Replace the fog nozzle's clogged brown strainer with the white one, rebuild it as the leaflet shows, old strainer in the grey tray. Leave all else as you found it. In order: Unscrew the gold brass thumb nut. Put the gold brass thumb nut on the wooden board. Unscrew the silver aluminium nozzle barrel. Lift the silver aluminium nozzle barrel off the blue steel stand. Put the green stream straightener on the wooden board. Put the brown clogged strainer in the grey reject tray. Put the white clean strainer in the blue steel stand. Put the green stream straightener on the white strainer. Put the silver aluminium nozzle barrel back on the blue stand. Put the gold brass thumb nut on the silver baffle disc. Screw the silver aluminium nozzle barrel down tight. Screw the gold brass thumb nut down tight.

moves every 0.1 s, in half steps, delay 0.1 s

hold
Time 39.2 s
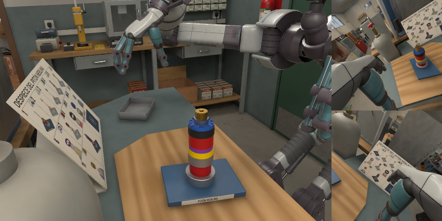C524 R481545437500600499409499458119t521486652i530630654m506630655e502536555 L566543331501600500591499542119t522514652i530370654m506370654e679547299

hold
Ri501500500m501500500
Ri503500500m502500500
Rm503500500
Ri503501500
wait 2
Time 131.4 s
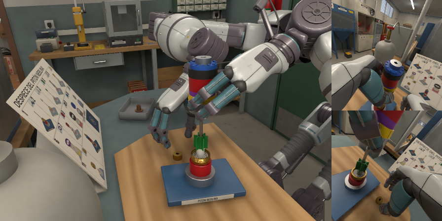C524 R504585394500600500413500451054t521521653i534595655m509595655e495526519 L518552367437571531545501589050t522478653i533408655m508407655e629580306

L501552502e530522500
L500552500e531520499
L500550500e530522500
L500550500e528520502
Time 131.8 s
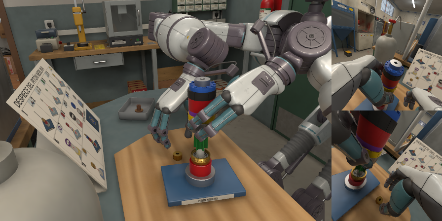C524 R504585394500600500413500451054t521521653i534595655m509595655e495526519 L518563367437571531545501589050t522478653i533408655m508407655e635585306

L500544500
L500534500
L503518500
hold
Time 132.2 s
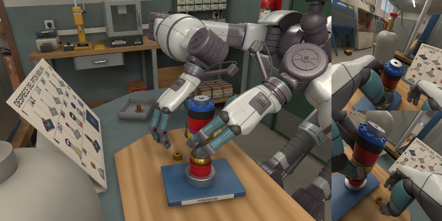C524 R504585394500600500413500451054t521521653i534595655m509595655e495526519 L518573367437572531545501589050t522478653i533408655m508407655e640589307

hold
Li498517496
L500498500
L500502500
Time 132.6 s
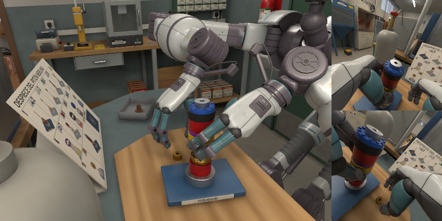C524 R504585394500600500413500451054t521521653i534595655m509595655e495526519 L518574367437571531545501589050t522478653i533408655m508407655e641589307

L502508499
L502512499
L500512500
L500512500
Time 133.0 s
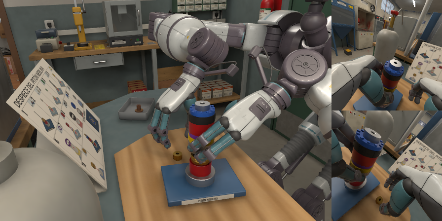C524 R504585394500600500413500451054t521521653i534595655m509595655e495526519 L518576367437572531545501589050t522478653i533408655m508407655e642590307

L500512500
hold
hold
hold
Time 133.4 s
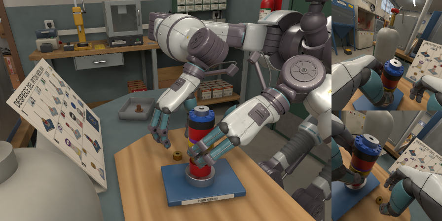C524 R504585394500600500413500451054t521521653i534595655m509595655e495526519 L518578367437572531545501589050t522478653i533408655m508407655e643591308

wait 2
L501500502
hold
L501504502
L500508500
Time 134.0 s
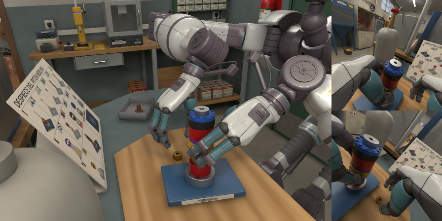C524 R504585394500600500413500451054t521521653i534595655m509595655e495526519 L518578367437572531545501589050t522478653i533408655m508407655e643591308

L500510500
L502510499
L503510500
L501510502
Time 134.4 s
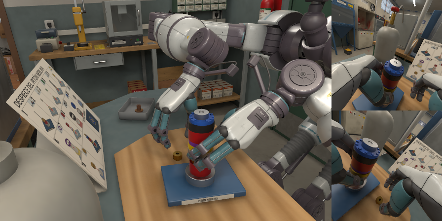C524 R504585394500600500413500451054t521521653i534595655m509595655e495526519 L518581367437572531545501589050t522478653i533408655m508407655e644592308

L500510500
L500508500
L500498500
hold
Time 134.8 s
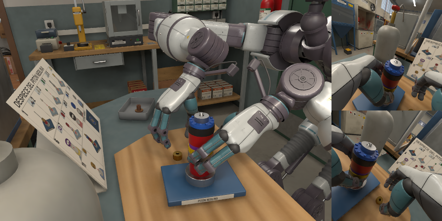C524 R504585394500600500413500451054t521521653i534595655m509595655e495526519 L518582367437571531545501589050t522477653i533408655m509407655e645593308

hold
L501498502
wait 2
R503528500t500503500i500498500m500498500 L498500501t502478496i499513498m501510497
R504558502t500506500i500494500m500495500 L498500501501502502500t501492499i500504499m500504499
